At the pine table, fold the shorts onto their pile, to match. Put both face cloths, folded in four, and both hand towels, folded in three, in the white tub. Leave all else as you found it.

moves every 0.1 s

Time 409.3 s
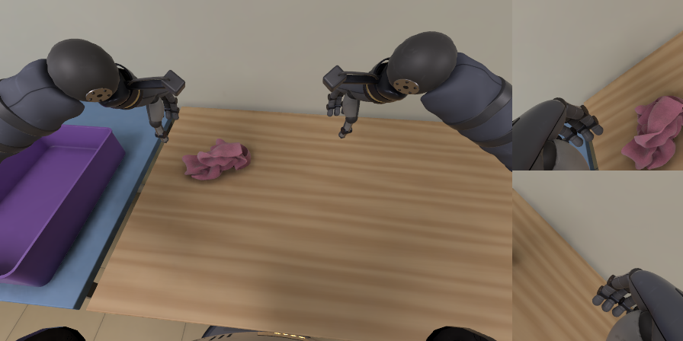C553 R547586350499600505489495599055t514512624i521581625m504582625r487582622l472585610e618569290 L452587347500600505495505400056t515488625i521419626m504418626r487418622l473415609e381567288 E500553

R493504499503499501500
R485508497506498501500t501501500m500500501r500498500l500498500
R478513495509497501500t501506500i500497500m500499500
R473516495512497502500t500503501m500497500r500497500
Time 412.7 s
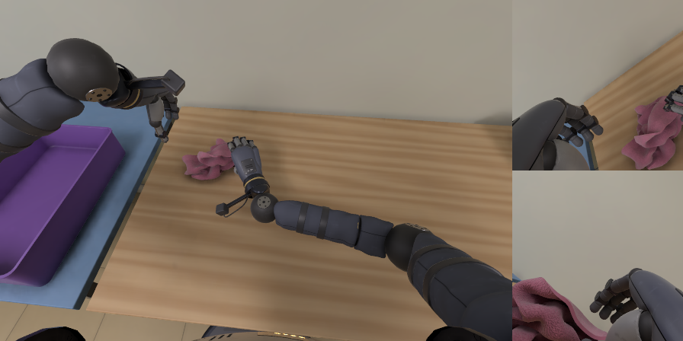C553 R484633366472558576480419554032t515523624i521570625m504570625r487571622l472573610e578614288 L452587347500600505495505400056t515488625i521419626m504418626r487418622l473415609e382567288 E500553

R496500510500500501500
R496499510
R497499511
R496498510
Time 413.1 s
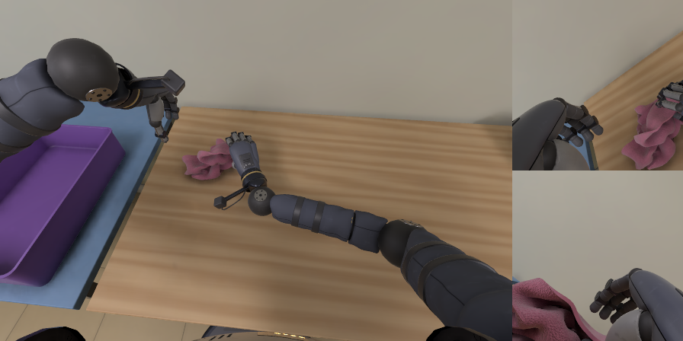C553 R483632371472558577480418554032t515523624i521570625m504570625r487571622l472573610e575613289 L452587347500600505495505400056t515488625i521419626m504418626r487418622l473415609e382567288 E500553

R497498507
R498498505
R499499503
hold
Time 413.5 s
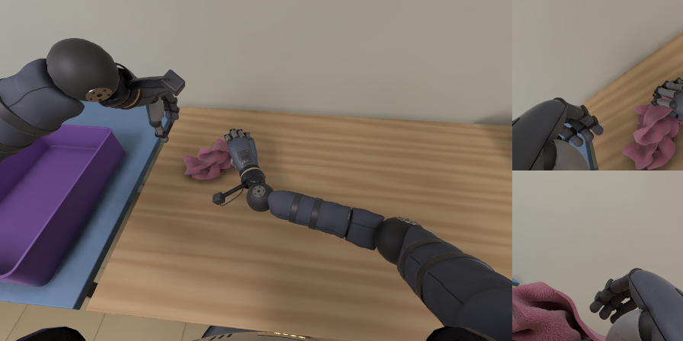C553 R482632373472558576480418554032t515524624i521570625m504570625r487571622l472573610e574613291 L452587347500600505495505400056t515488625i521419626m504418626r487418622l473415609e382567288 E500553

hold
Rt500503500i500497500m500497500r500497500l500497500
Rt500505499i500498500m500499500r500495500l500495500
Rt500502500m500498500r500498500l500498500
Rt500505499i500498500r500496500l500496500
Rt501511498i500494499m500497499
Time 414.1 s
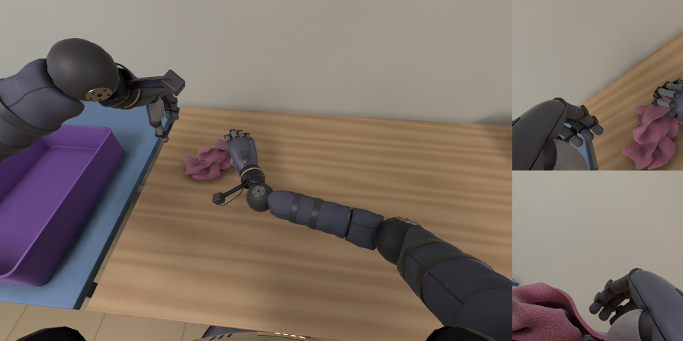C553 R482632373472558576480418554026t515527624i521568625m504568625r487567622l472569610e574613291 L452587347500600505495505400056t515488625i521419626m504418626r487418622l473415609e382567288 E500553

Rt500501500i500499500m500499500
Rt500504500i500498500m500498500r500497500l501497500
Rt499496501i500502500m500501500
Rt500504499i500497499m500499499
Rt500497501i500499500m500498500r500502500l500502500
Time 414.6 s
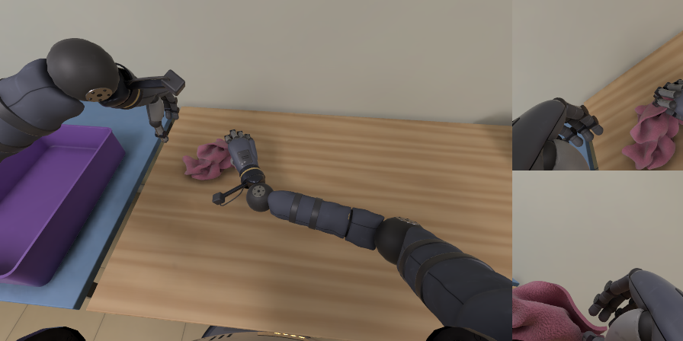C553 R482632373472558576480418554019t515532623i521565624m504566624r487562622l473564610e574613291 L452587347500600505495505400056t515488625i521419626m504418626r487418622l473415609e382567288 E500553

Rt500502500m500499500r500499500l500500499
Rt501507498i500497500m500499500
Rt500501501i500499501m500498501r500499500l500499500
Rt500500501i500501500m500500501r500499500l500499500
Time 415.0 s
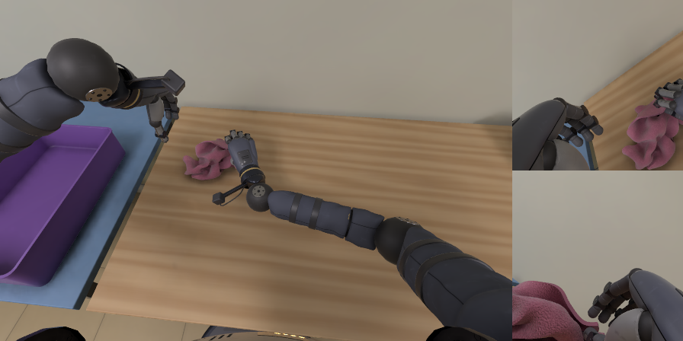C553 R482632373472558576480418554014t516535623i521563625m504564625r487562622l473564609e574613291 L452587347500600505495505400056t515488625i521419626m504418626r487418622l473415609e382567288 E500553

Rt500507498i500496499m500497499r500498500l500498500
Rt499500500i500499500m500499500l500497500
Rt500505498i500496499m500498499r500497500l500497500
Rt499497502i500500501m500498501r500499500l500499500
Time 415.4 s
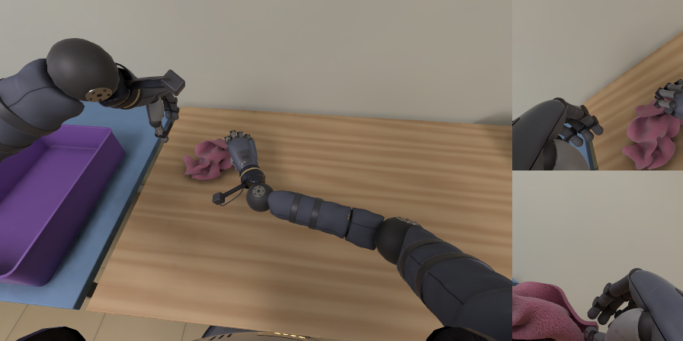C553 R482632373472558576480418554008t515538623i521560624m504562625r487559622l473561609e574613291 L452587347500600505495505400056t515488625i521419626m504418626r487418622l473415609e382567288 E500553

Ri500498501m500496501
Rt500496502i500500501m500499501r500499500l500499500
Rt501510497i500494498m500497499r500496500l500496500
Rt502519493i499490496m500495497r500495500l500495500
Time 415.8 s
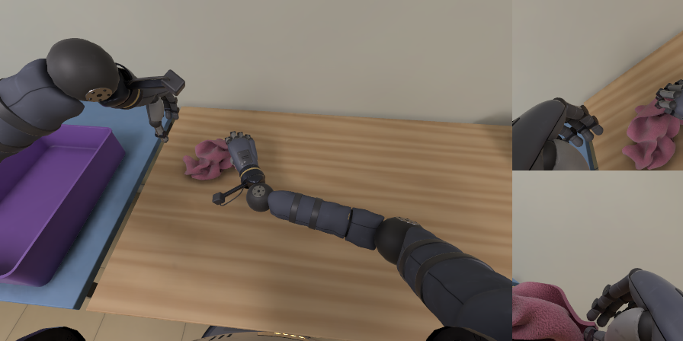C553 R482632373472558576480418554007t515537624i521558625m504560625r487558622l472560609e574613291 L452587347500600505495505400056t515488625i521419626m504418626r487418622l473415609e382567288 E500553

Rt500501500i500498500m500496500r500499500l500499500
Rt500501499i500499500m500499500r500498500l500499500
Rt501509497i500495499m500498500l500499500
Rt501515494i500492497m500497498r500498500l500497500
Rt502517494i499491497m500496498l500498500
Rt503525488i499486494m500494497
Rt503526487
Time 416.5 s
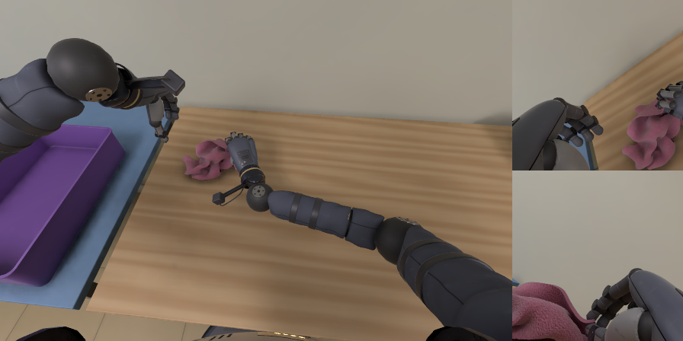C553 R482632373472558576480418554000t515542623i521557625m504556624r487553622l472555609e574613291 L452587347500600505495505400056t515488625i521419626m504418626r487418622l473415609e382567288 E500553

Ri499485494m501494497r500499500
hold
Rl500499500
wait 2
R500493499498501499500e503494505 L498500499499500498500t500499500m500501500l500501500
R501485499495501498500 L496500497499501496500r500501500l500502500
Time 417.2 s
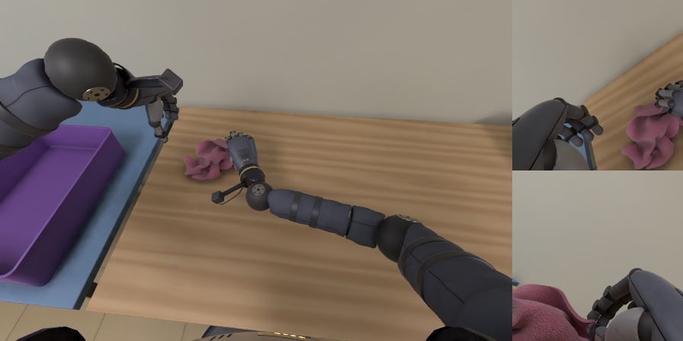C553 R482630373473560575480420556000t515543623i520557625m505556624r487553622l472554609e574612291 L452587347502600504495504400055t515488625i521419626m504418626r487418622l473416609e381567287 E500553

R501478499493502497500 L493500496498501495500t500494499i500503499m500502499
R501473498491502497500 L492499495497501493500t500498500i500502500r500502500l500502500
R501470497490502496500 L491499496497501492500t500496500i500502500m500502500l500501500
R501470497491502496500 L491500496497501492500t501500500m500500501
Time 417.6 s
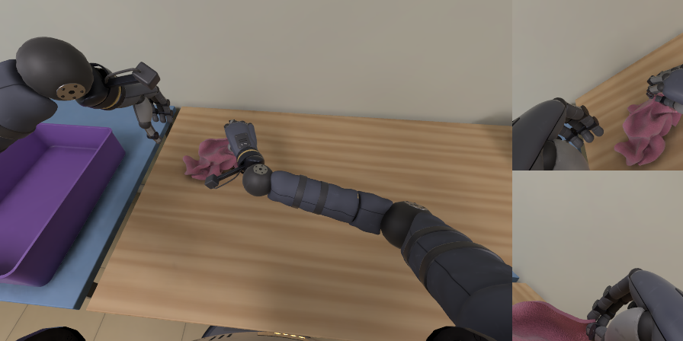C553 R483619372478570568478429567000t515543623i520557625m505556624r487553622l472554609e576607296 L449587345512599500493501400049t515484625i521421625m504421625r487420622l473418609e377567281 E500553

R501471496492503497500e499482515 L490499495498501492500t500501500m500501500
R502471496493503498500e499483514 L490499495498501492500t500501500
R502471495493503498500e498484513 L490499494499500492500
R503472495493503499500e497485512 L489500495499500492500r500501500l500501500
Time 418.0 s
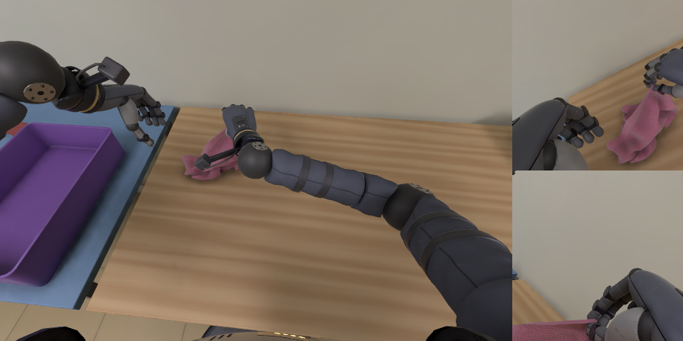C553 R483607370483578560479437575000t515543623i520557625m505556624r487553622l472554609e575600302 L445587343524597498493500400049t515485625i521421625m504421625r487420622l473418609e372566273 E500553

R503472495494503499500 L489499495500500491500
R503472495494503498500 L489499495499500491500t500499500i500501500
R504471495494503498500 L489499495499500492500m500501500
R504471495494502498500 L490499495500500492500m500500501r500501500l500501500
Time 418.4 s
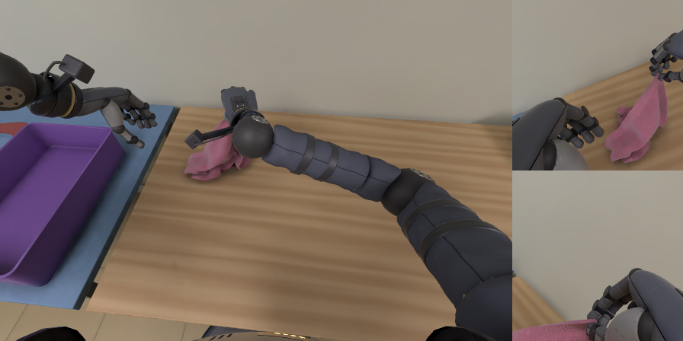C553 R485596368487583554481444581000t515543623i520557625m505556624r487553622l472554609e573594307 L441586341535594497493500400048t515484625i521422625m504421625r487421622l473419609e367564263 E500553

R504472495494502499500 L490499495500500491500m500501500
R505472496494503499500e493481511 L491499495499500491500t500499500
R505472495494503498500e492479511 L491500495499500492500
R504471495494503498500e491480510 L492500495499500492500
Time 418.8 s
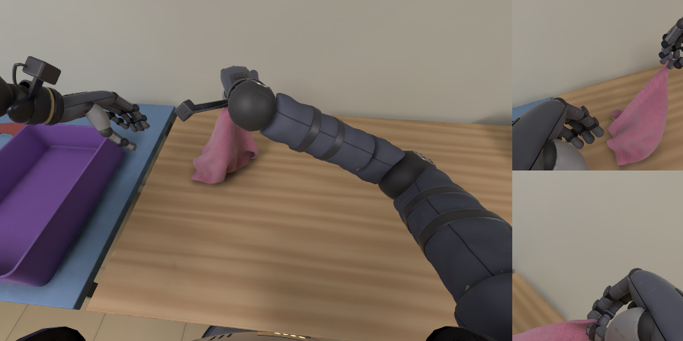C553 R487583365491588546483453587000t515543622i520557625m505556624r487553622l472554609e570586311 L437586339548588496493500400047t515484625i521422625m504422625r487422622l473420609e364560254 E500553

R505472495495503499500e492482509 L493499495499500492500
R506473495496503499500 L493499495500499492500i500501500
R506472495497502499500 L494500495500499492500
R506472495498502500500e499477507 L495500495500499493500
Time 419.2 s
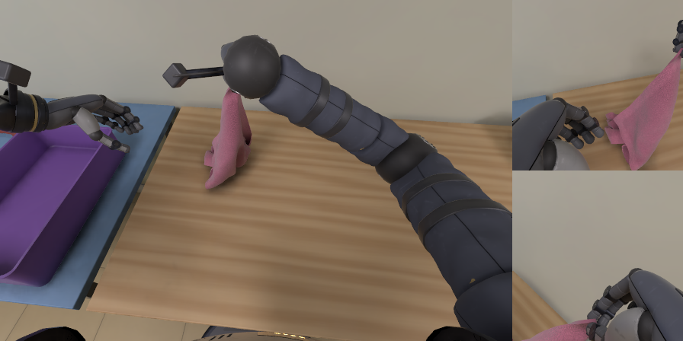C553 R490571362494591541486458590000t515543622i520557625m505556624r487553622l472554609e567578315 L434585337558581496494500400046t515483625i521423625m504422625r487422622l473420609e363556246 E500553

R506473494498503500500e504470508 L495500495500499493500
R507473494498503500500e505465508 L495500495499499493500
R507473495498502499500e505467506 L495500496499499493500
R507472495498502499500e505467504 L495499496500499493500m500501500r500501500l500501500
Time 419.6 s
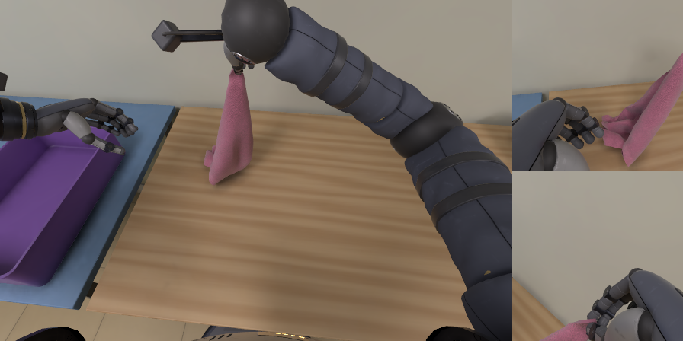C553 R492559360496592539489461591000t515543622i520557625m505556624r487553622l472554609e569565318 L432585335566575497495500400046t515483625i521423625m504422625r487422622l473420609e362552241 E500553

R507472495498502500500e506466502 L495499495500500493500
R508473494498502500500e506467501 L495500495500499493500e500492491
R508473494498503500500e505468500 L495500496500499493500
R508473495498503500500e506466498 L496500496499499492500
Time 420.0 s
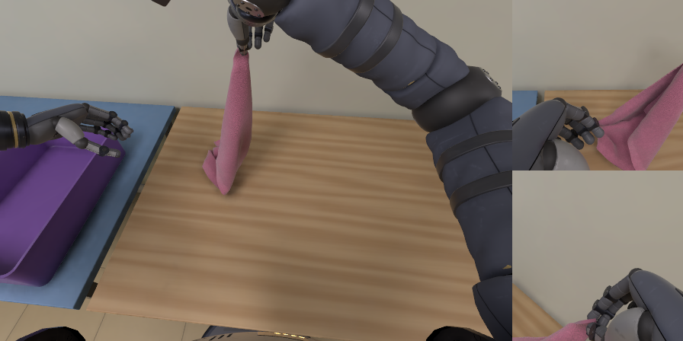C553 R496548358497593536492463593000t515543622i520557625m505556624r487553622l472554609e571551318 L430584333574567498496501400046t515483625i521423625m504423625r487423622l473421609e362548237 E500553

R507472495498502500500m500494498e507464496 L495499496499499492500
R509473494498502500500e507469495 L496500496500499493500
R510473494498502500500e505470494 L497499496500499493500
R509473495498502500500t504525488i500484494r500499500e506468492 L497500496500499493500
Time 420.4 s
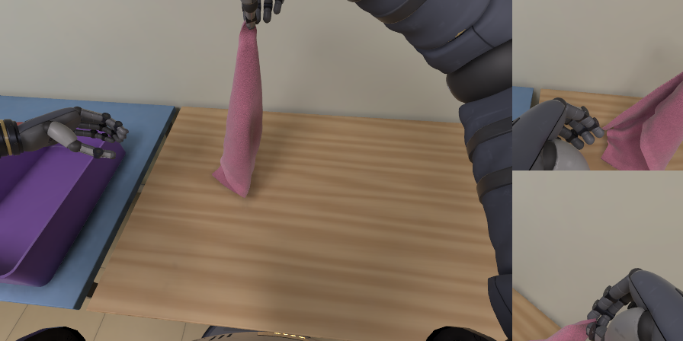C553 R499538355498594534495466594000t515543623i520557625m504555624r487553622l472554609e574537316 L429584332580560499498500400046t515483625i521423625m504423625r487423622l473421609e363546234 E500553

R509473495498502500500m500494497e507467490 L497500496500499493500
R509473494498503500500e506469489 L497500496499500493500
R509473494498503500500t504526487m500493497l500499500e506470488 L498500496499500493500
R509474494498502500500i500483493e505473488 L498500496500499493500t500499500i500501500
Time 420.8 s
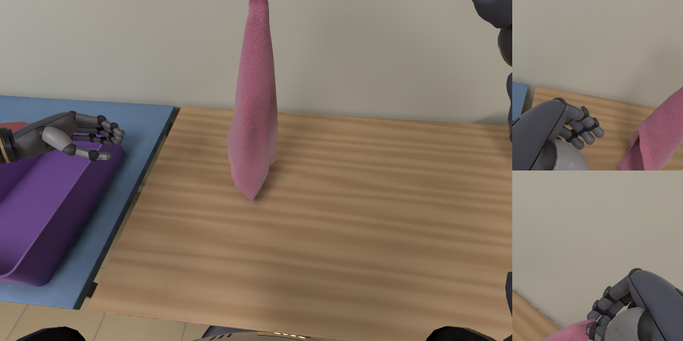C553 R503525353500595531499469595000t515543623i520557625m504554624r487552622l472553609e577523311 L428584330587550499499500400046t515483625i521423625m504423625r487423622l473421609e363546232 E500553

R508479496e504479490 L498500498500499494500
R506486497499501500500r500499500e503485492 L499500499500499496500
R503493499
hold
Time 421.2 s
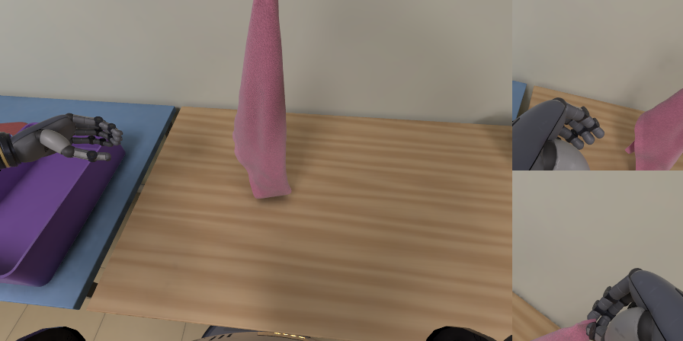C553 R505519352500596529500471596000t515543623i519557625m504554624r487551622l472553609e578516308 L428584330589545500500500400045t515483625i521424625m504423625r487423622l473421609e363545231 E500553

R500500500
L501500499
hold
hold
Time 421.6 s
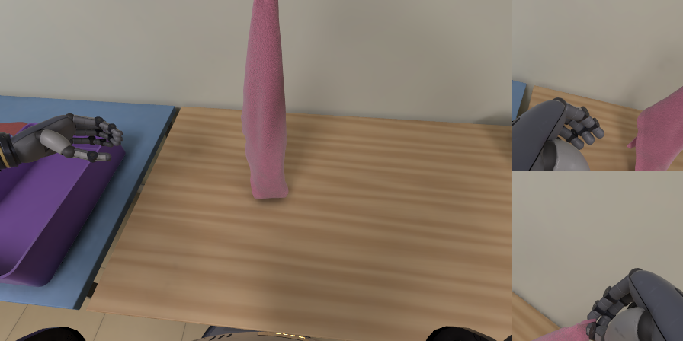C553 R505519352500596530500470596000t515543623i519557625m504554624r487551622l472553609e578516308 L428584329589545500500500400045t515483625i521424625m504423625r487423622l473421609e363545231 E500553

hold
hold
hold
hold
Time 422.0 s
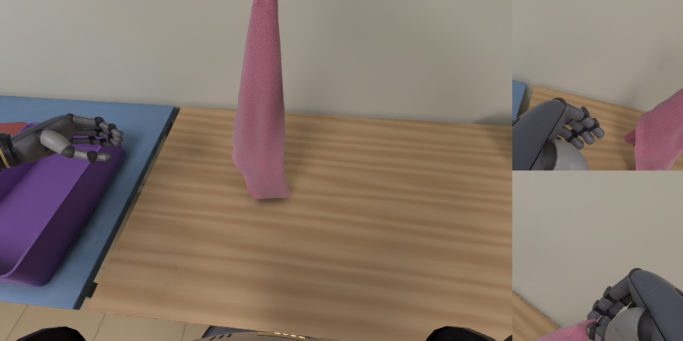C553 R505520352500596530500470596000t515543623i519557625m504554624r487551622l472553609e578516308 L428584329589545500500500400045t515483625i521424625m504423625r487423622l473421609e363545231 E500553

hold
hold
hold
hold
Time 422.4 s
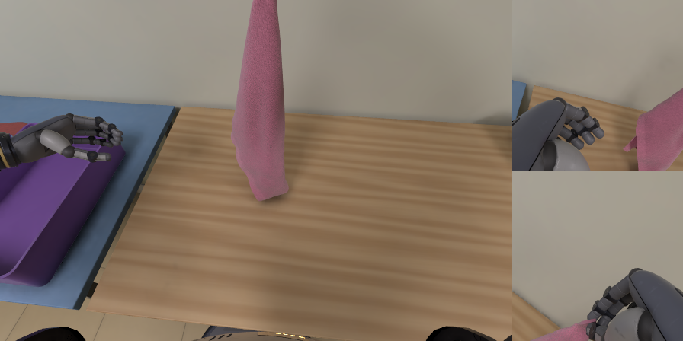C553 R505520352500596529500471596000t515543623i519557625m504554624r487551622l472553609e578516308 L428584329589545500500500400045t515483625i521424625m504423625r487423622l473421609e363545231 E500553

hold
hold
hold
hold
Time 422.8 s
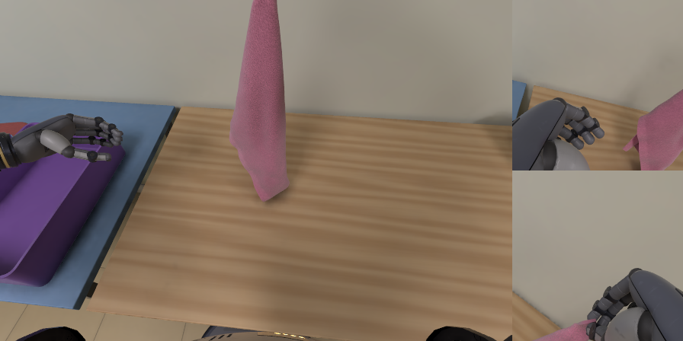C553 R505520352500596530500470596000t515543623i519557625m504554624r487551622l472553609e578516308 L428584329589545500500500400045t515483625i521424625m504423625r487423622l473421609e363545231 E500553

hold
hold
hold
hold
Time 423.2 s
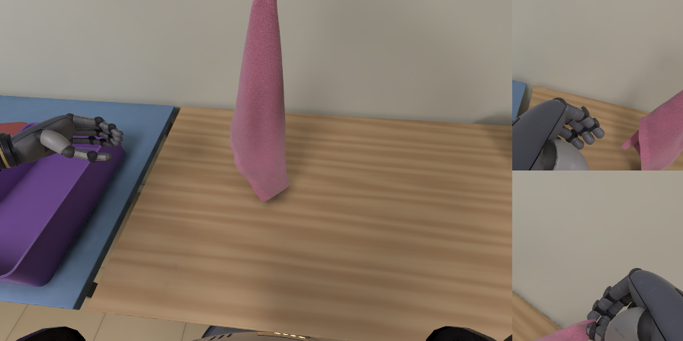C553 R505520352500596530500470596000t515543623i519557625m504554624r487551622l472553609e578516308 L428584329589545500500500400045t515483625i521424625m504423625r487423622l473421609e363545231 E500553

hold
hold
hold
hold
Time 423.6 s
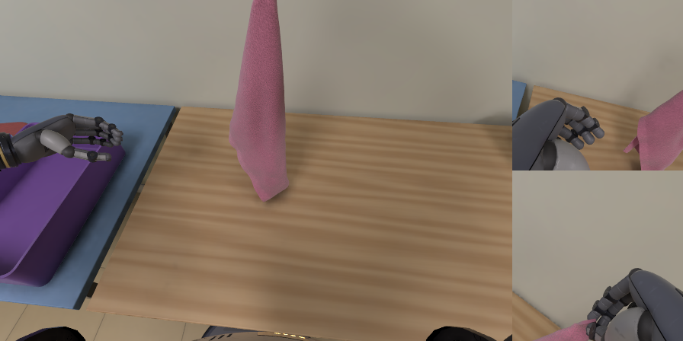C553 R505520352500596530500470596000t515543623i519557625m504554624r487551622l472553609e578516308 L428584329589545500500500400045t515483625i521424625m504423625r487423622l473421609e363545231 E500553

hold
hold
hold
hold
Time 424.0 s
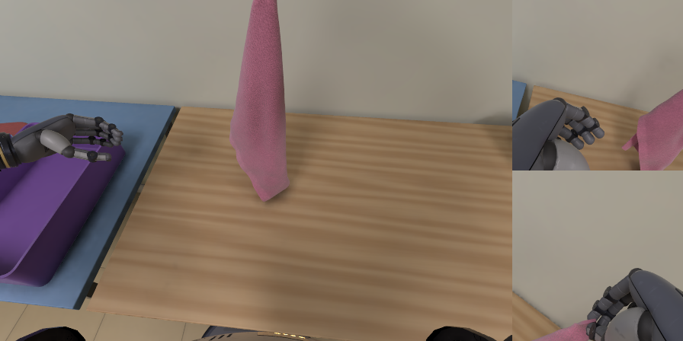C553 R505520352500596530500470596000t515543623i519557625m504554624r487551622l472553609e578516308 L428584329589545500500500400045t515483625i521424625m504423625r487423622l473421609e363545231 E500553

hold
hold
hold
hold
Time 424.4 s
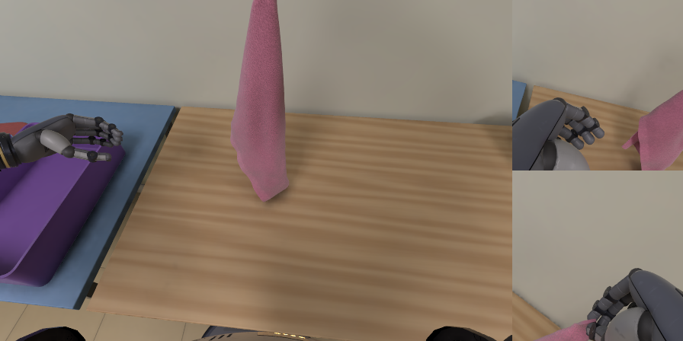C553 R505520352500596530500470596000t515543623i519557625m504554624r487551622l472553609e578516308 L428584329589545500500500400045t515483625i521424625m504423625r487423622l473421609e363545231 E500553

hold
hold
hold
R501497500500497500500
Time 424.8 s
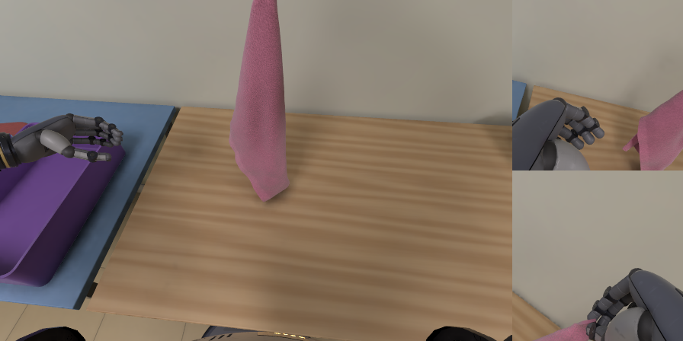C553 R505519352500596529499471596000t515543623i519557625m504554624r487551622l472553609e578516308 L428584329589545500500500400045t515483625i521424625m504423625r487423622l473421609e363545231 E500553

R502494500500493499500
R503491500499490499500
R504490500499488500500
R504490500499486500500
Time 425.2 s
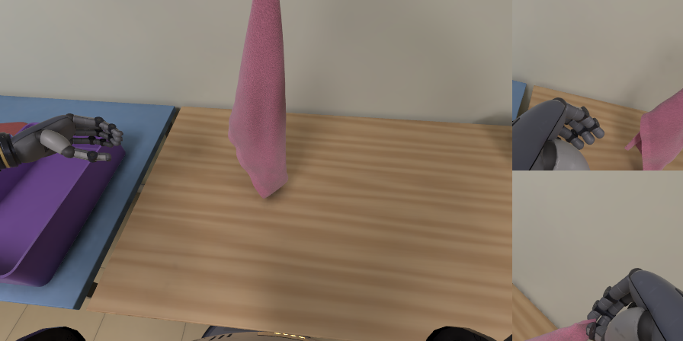C553 R506516352497596528486472595000t515543623i519557625m504554624r487551622l472553609e581517308 L428584329589545500500500400045t515483625i521424625m504423625r487423622l473421609e363545231 E500553

R503490500499486500500
R503490500499486500500
R503491500499486500500
R503493500499486500500
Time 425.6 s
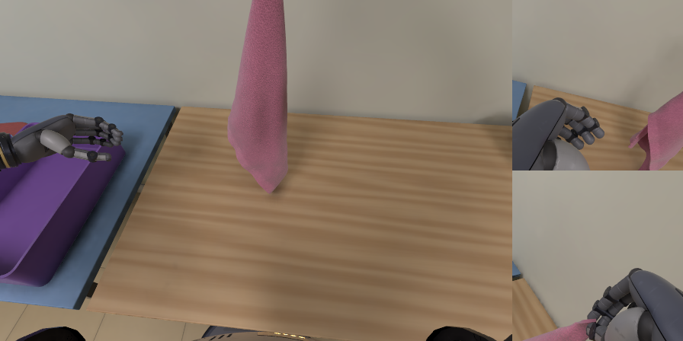C553 R507512352491596525464473589000t515543623i519557625m504553624r487551622l472553609e585520307 L428584329589545500500500400045t515483625i521424625m504423625r487423622l473421609e363545231 E500553

R503494501499486500500
R503495501499486500500
R503497500499486500500
R503499500499486500500
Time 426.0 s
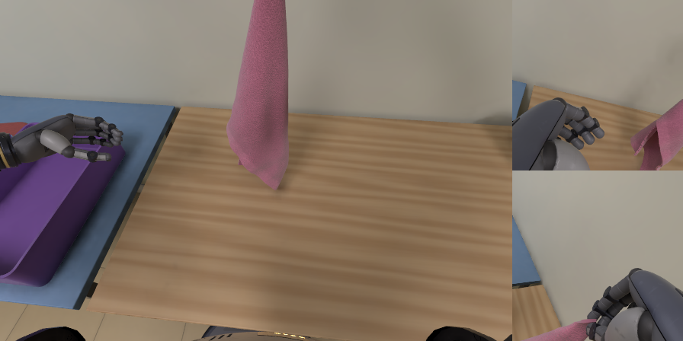C553 R508510352486597521446475580000t515543623i519557625m504553624r487551622l472553609e587523308 L428584329589545500500500400045t515483625i521424625m504423625r487423622l473421609e363545231 E500553

R503499500499486499500
R503500500499486499500e503504501
R502499500499486499500
R503500501499486499500
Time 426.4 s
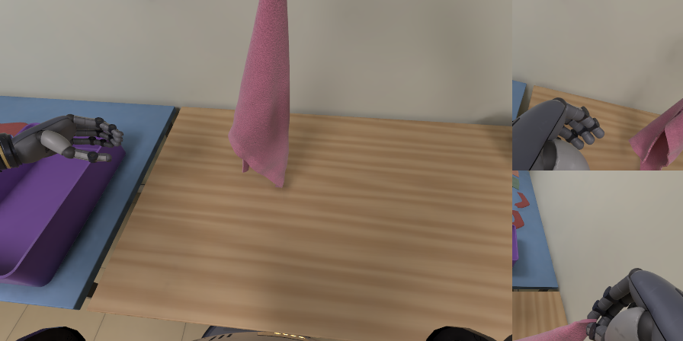C553 R509511352484597517431477569000t515543623i519557625m504552623r487551622l472553609e588525309 L428584329589545500500500400045t515483625i521424625m504423625r487423622l473421609e363545231 E500553

R503500501500486499500
R502500501500486500500
R502500500499486500500
R502500500499486499500
